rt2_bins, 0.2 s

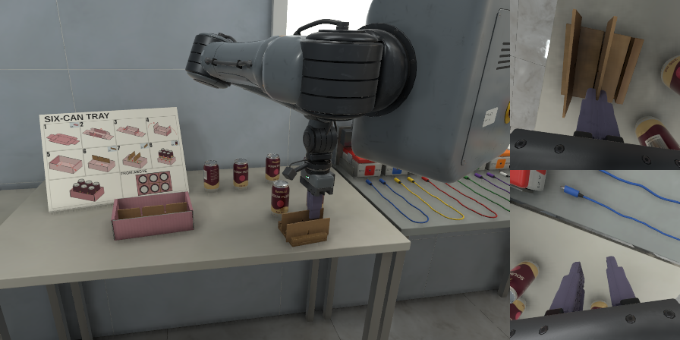R 339 -343 149, 0 0 -100, -100 -2 0, 32. L 278 -29 60, 0 0 -100, 93 -38 0, 2. Base. Camera -254 642 511, 70 -61 -36, -65 -76 2

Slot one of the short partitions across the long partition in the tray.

0 128 128 128 128 128 128 168 128 128 152 128 128 128 255 128 128 128
